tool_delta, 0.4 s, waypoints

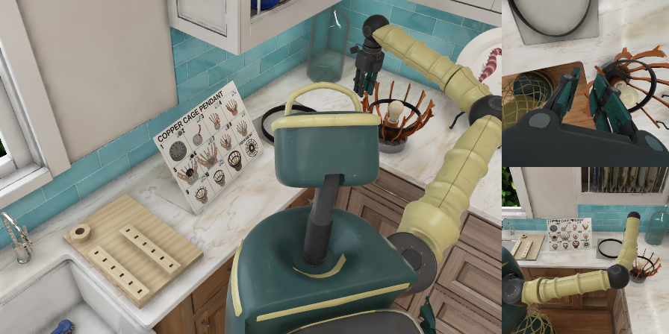R 419 881 1423, 0 100 1, 93 0 37, 26. Base. Camera 1143, 1 66 75, 100 -1 0

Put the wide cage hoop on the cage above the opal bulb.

R536385571500499445500 B500500500
